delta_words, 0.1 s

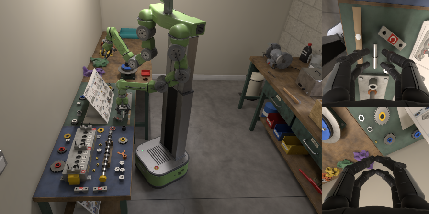R -451 907 2006, -33 93 18, -49 0 -87, 0, tips 18 -7 146, 18 6 146, -18 6 146, -18 -7 146. L -247 1175 1545, 0 100 0, -100 0 -9, 26, tips 19 21 146, 18 -21 147, -18 -21 147, -18 21 146. Base. Camera 2023, 3 58 81, 100 -5 0

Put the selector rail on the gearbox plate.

R right 0t500502498i500496498m500497498r500503498 L right 2 down 21 tipaway 0 open 1t500500500i500500500m500501500r500500500 B500500500
